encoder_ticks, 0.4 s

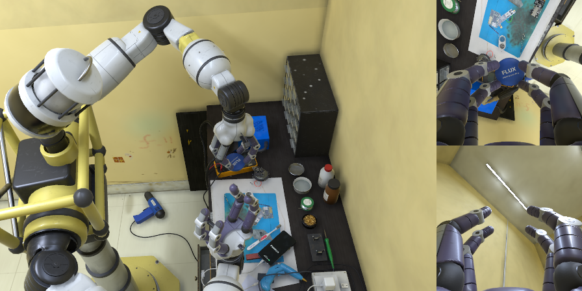R joints 59 49 -86 115 63 98 -35, 540 -300 501, 0 1 100, -84 -54 1, 90, tips 29 -58 235, 29 58 234, -29 58 235, -29 -58 234. L joints 113 23 -105 98 -69 83 -97, 655 96 232, -1 0 -100, -98 -21 0, 46, tips 30 35 234, 29 -37 235, -29 -36 234, -29 38 235. Torso joints 581. Camera 437 -926 1488, 10 66 -75, 98 -21 -6
2718,2609,1070,3359,2766,3166,1651,90,29,-58,235,29,58,234,-29,58,235,-29,-58,234,3337,2312,853,3162,1260,2987,939,46,30,35,234,29,-37,235,-29,-36,234,-29,38,235,581

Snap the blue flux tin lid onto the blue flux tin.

2717,2604,1073,3356,2767,3170,1649,90,29,-57,235,29,57,234,-29,58,234,-29,-57,234,3277,2320,799,3188,1186,2907,1024,31,29,24,231,29,-20,230,-29,-20,230,-29,21,230,580
